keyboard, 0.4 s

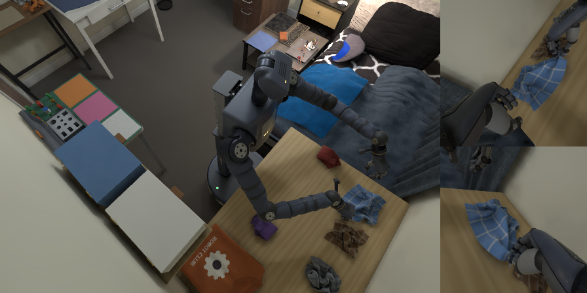R 607 1278 237, 9 100 -3, 95 -9 -31, 0, tips 18 48 121, 19 61 126, 4 52 123, -13 52 122, -28 53 109. L 767 1213 423, 1 100 -2, -37 2 93, 22, tips 15 -28 124, 21 -66 125, 4 -65 125, -13 -66 122, -28 -68 109. Base. Camera 1310, -3 90 44, 100 3 0

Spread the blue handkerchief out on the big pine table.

R> d10 w31 q3 L> w2 x1 B 13 0 -3.0
